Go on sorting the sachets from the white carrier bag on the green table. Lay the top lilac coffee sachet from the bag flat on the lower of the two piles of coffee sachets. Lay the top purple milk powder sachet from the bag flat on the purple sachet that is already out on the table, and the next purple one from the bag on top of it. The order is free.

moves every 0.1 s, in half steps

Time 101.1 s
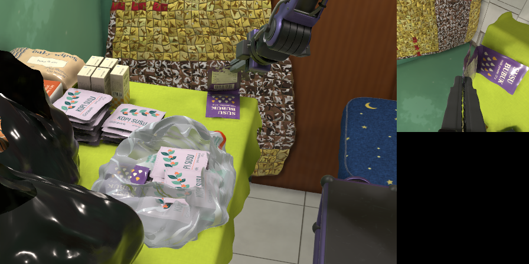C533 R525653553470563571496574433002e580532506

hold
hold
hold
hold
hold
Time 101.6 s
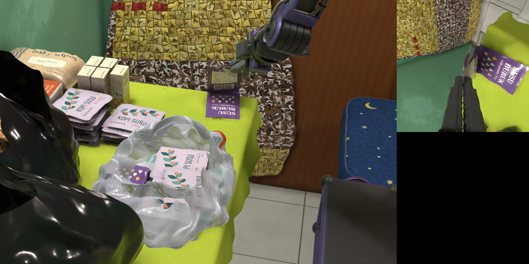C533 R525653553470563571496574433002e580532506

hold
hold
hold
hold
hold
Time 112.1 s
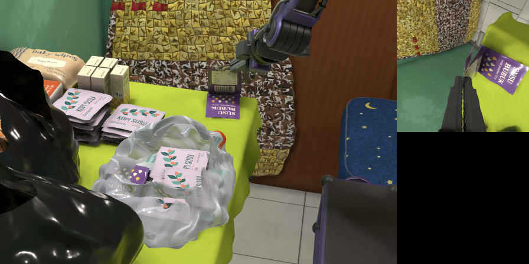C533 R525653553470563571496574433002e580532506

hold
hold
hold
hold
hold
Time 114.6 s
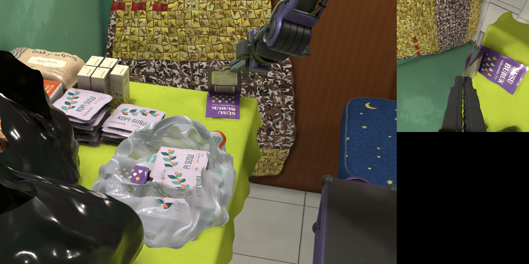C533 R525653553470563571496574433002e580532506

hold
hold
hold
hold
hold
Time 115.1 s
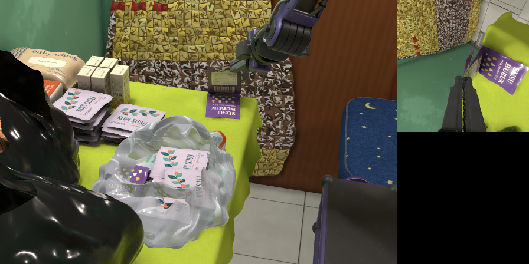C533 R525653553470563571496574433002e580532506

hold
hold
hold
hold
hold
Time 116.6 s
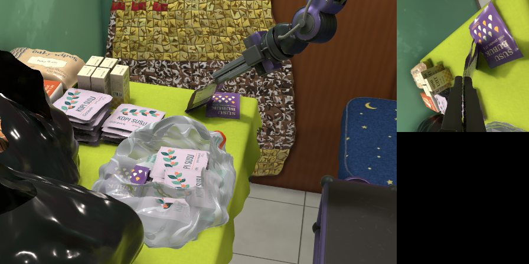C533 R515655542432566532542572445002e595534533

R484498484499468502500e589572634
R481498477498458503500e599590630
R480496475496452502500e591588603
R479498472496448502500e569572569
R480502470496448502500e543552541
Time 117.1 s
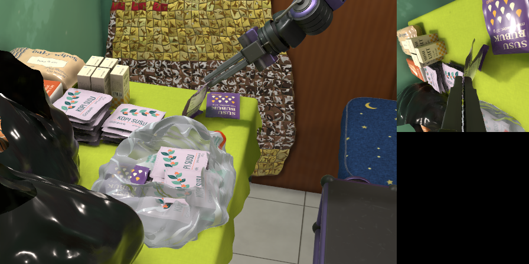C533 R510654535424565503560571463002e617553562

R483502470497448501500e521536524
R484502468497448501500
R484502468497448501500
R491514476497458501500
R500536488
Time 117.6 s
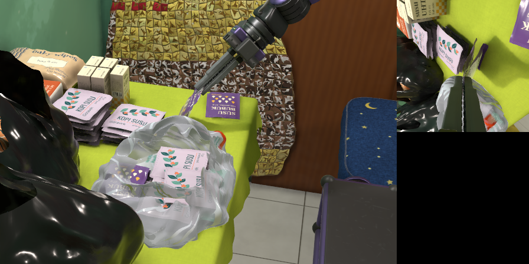C533 R506656528431565467570571492002e617560565

R513546494
R526540492500500500500
R536532493
R543528493
R544528491
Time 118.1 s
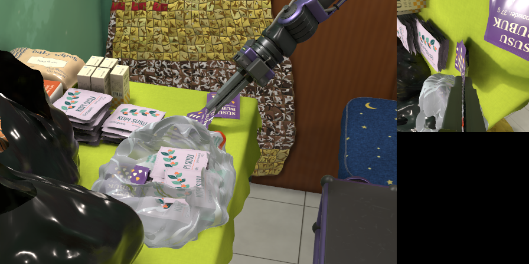C533 R513666526432564466570571493002e621569569

R543526490
R539526492
R536524493e536534514
R531522495e533532512
R527518493
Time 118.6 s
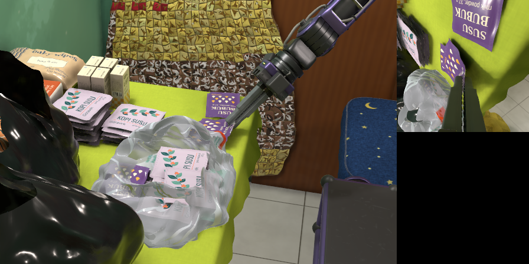C533 R524673523432565465570571493002e631578573

R518512497
hold
hold
hold
hold
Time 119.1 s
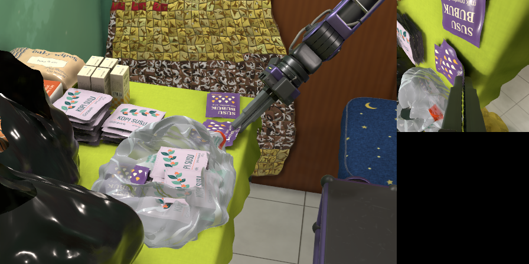C533 R526675523432565465570571493002e633580573

hold
R502502501
hold
hold
hold
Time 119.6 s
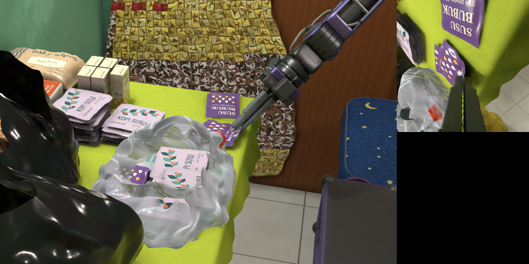C533 R526675523432565465570571493002e633580573

hold
hold
hold
hold
hold
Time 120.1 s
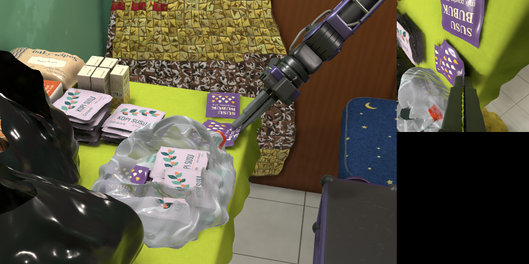C533 R526675523432565465570571493002e633580573

hold
hold
hold
hold
hold
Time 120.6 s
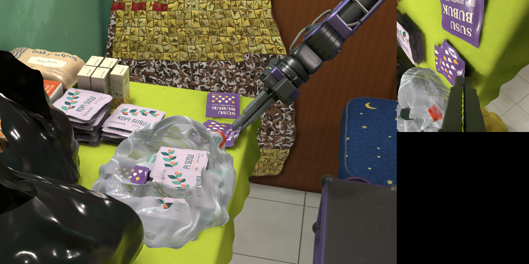C533 R526675523432565465570571493002e633580573

hold
hold
hold
hold
hold
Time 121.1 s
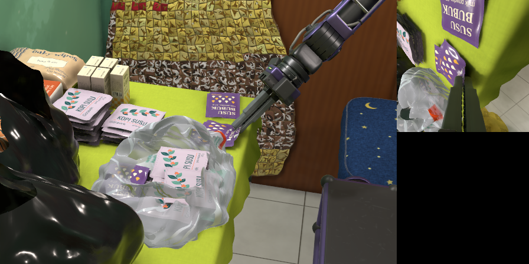C533 R526675523432565465570571493002e633580573

hold
hold
hold
hold
hold
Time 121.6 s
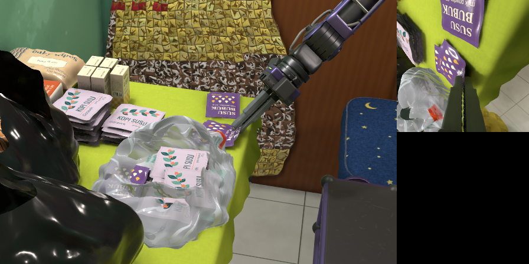C533 R526675523432565465570571493002e633580573

hold
hold
hold
hold
hold
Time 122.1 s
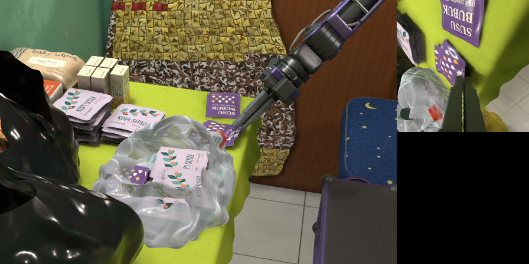C533 R526675523432565465570571493002e633580573

hold
hold
hold
hold
hold
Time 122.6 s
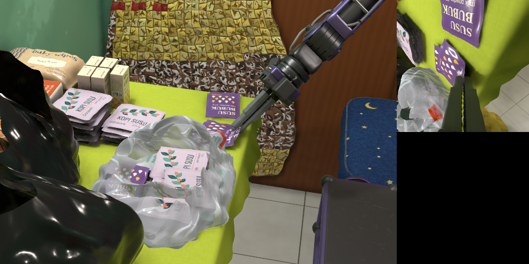C533 R526675523432565465570571493002e633580573

hold
hold
hold
hold
hold
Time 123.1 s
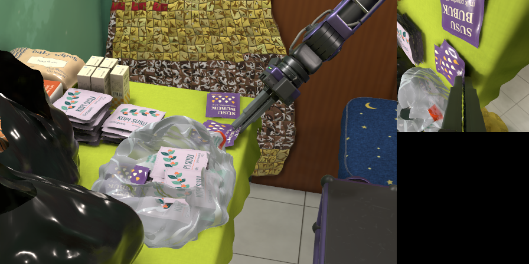C533 R526675523432565465570571493002e633580573

hold
hold
hold
hold
hold
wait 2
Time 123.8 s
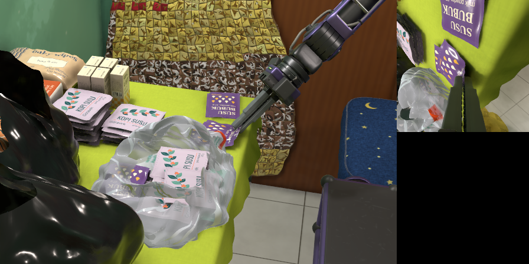C533 R526675523432565465570571493002e633580574

hold
R497498501500500500510
R495496501500500500514
R496494500
hold
R509498496
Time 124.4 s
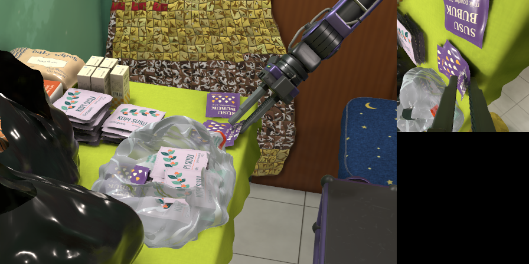C533 R525674523432565465570571493016e632579573

R522498494500500500504e528510504
R531498495e535512504
R532500493500500500504
R529502494
R524504495
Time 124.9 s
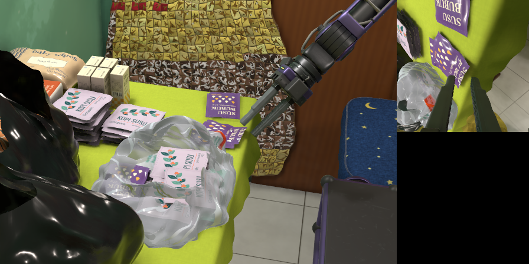C533 R533674522432565466570571493024e641581574

R514502496
hold
hold
hold
hold
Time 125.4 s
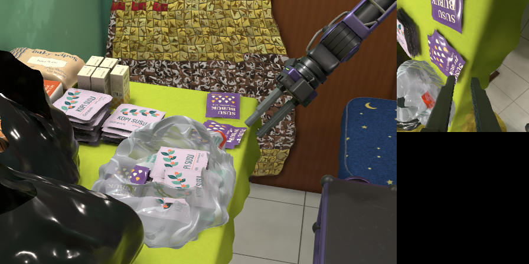C533 R535674521432565465570571493024e642581574

hold
hold
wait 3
R496504502507510495500
R494504506512522491500
R496504507513526489500
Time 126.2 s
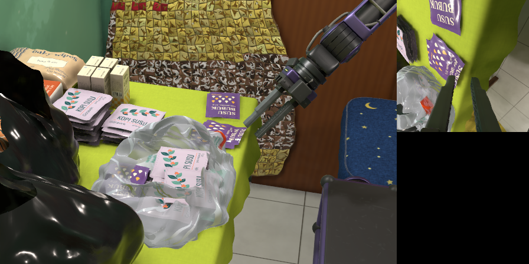C533 R534675522432568474572569491024e643585575

R495504509516526488500
R493504508516526488500
R496502507514526487500
R495502509514526487500
R496502507516526488497e448518498
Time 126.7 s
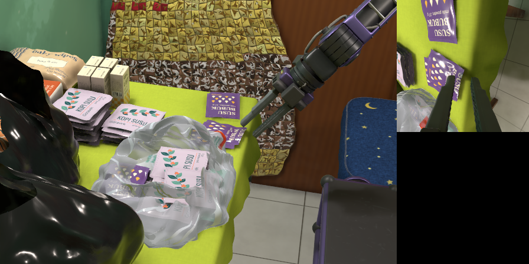C533 R533675524437578500576562482024e636592575

R498504508516528488497
R496502507513526489500
R490502506508514493500
R486504508
R484504507
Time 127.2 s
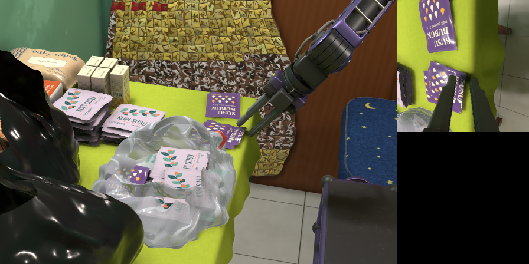C533 R531676526444581518577558475021e624594573

R483502506502500501491
R485504505
R485500505502502504491
R488498505
R497498501500500504495
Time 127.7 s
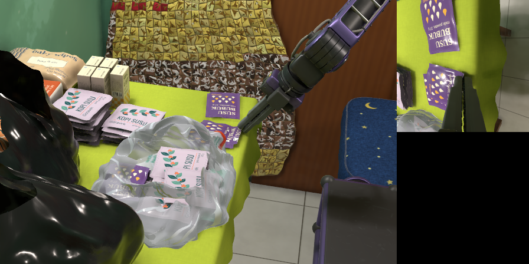C533 R530676526445581519577558474002e623594573

R504490500
R503488499
R501484498e504496500
R500480500
R497480501
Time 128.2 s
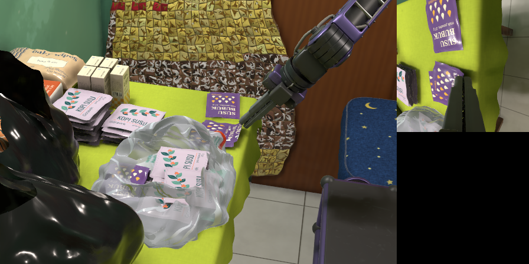C533 R530673526444581519577559474001e624592573

R495480501
R497488501
R500496500
hold
hold
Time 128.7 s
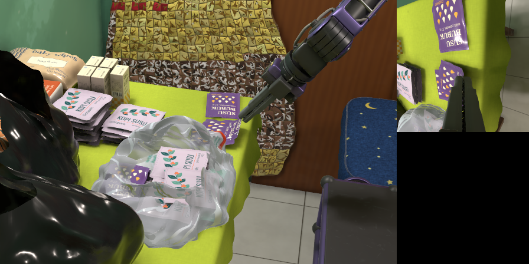C533 R530669526444581519577559475001e624590573

hold
hold
hold
hold
hold
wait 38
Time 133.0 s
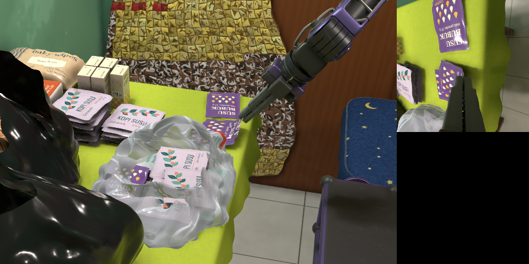C533 R530669526444581519577559474001e624590573

R503514499
R503528499
R503532499
R503528499500500500511
R497516501e498518499
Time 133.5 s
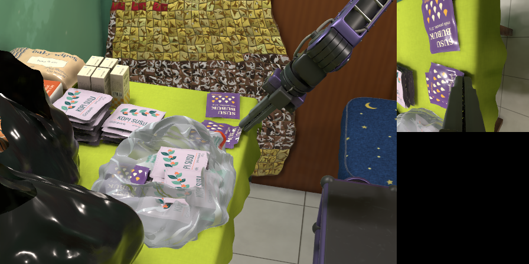C533 R530676526444581519577559474007e624594573

R495504501500500500511
R508504498
R523500492499500497509
R522478490499496495500
R506452494499490493505
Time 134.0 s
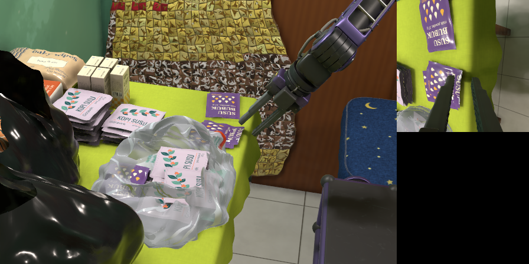C533 R532673525445581518577558475026e625592574

R494460494499478486500e497434494
R488480493497468477504e487434490
R483494490497462473500e473436487
R481498489497458473503e463444481
R483502490495458472500e459462479
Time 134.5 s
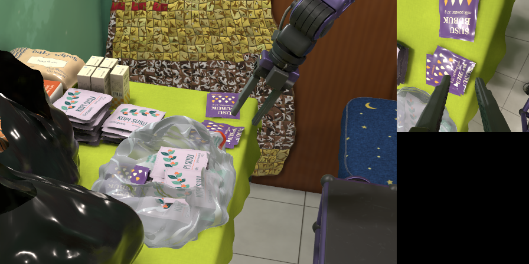C533 R529668523460592502592540500038e620575570

R483502493495460472504e457484482
R483502493498458471500e452504487
R486502492498458471504e448518486
R486504492496456470500e443526483
R485502494498456471504e438528479
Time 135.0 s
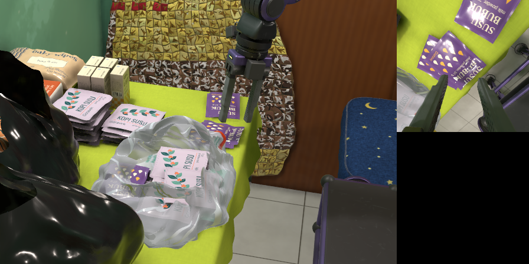C533 R525668521489599488592515536046e606576566

R485500494497458473500
R487500495497462473500
R493502496498476483500
hold
hold
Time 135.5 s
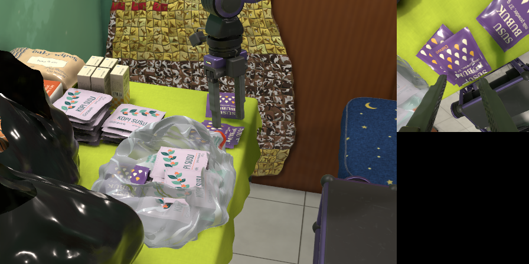C533 R522668520511598486580500559050e594580560

hold
R503522483500490500503
R506542469500484500500
R504544477500488500500
R501534494
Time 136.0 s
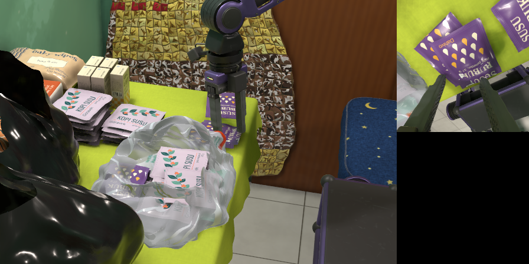C533 R523675516512598487575500566053e591584559

R498522499
R500516500e499516502
R500518500
R500520500
R498522499
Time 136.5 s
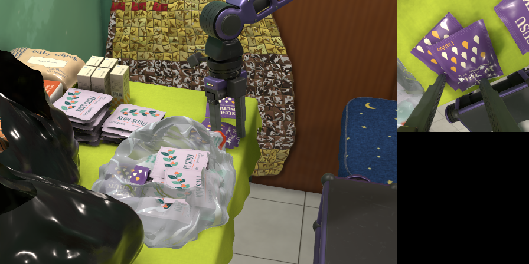C533 R523677516512598487575499566053e590585559

hold
hold
hold
hold
hold
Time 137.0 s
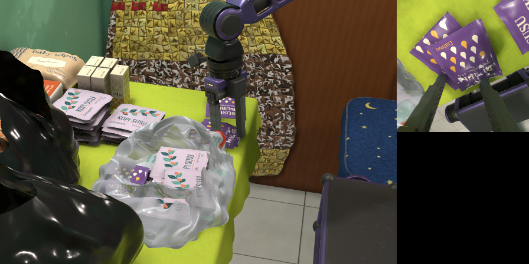C533 R523677516512598487575499566053e590585559

hold
hold
hold
hold
hold
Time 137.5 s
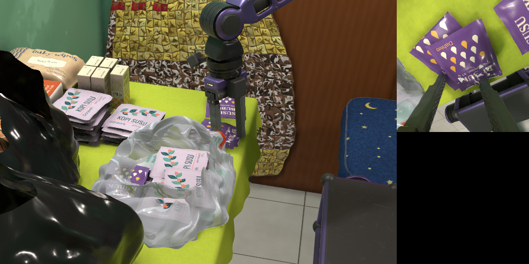C533 R523677516512598487575499566053e590585559

hold
hold
hold
hold
hold
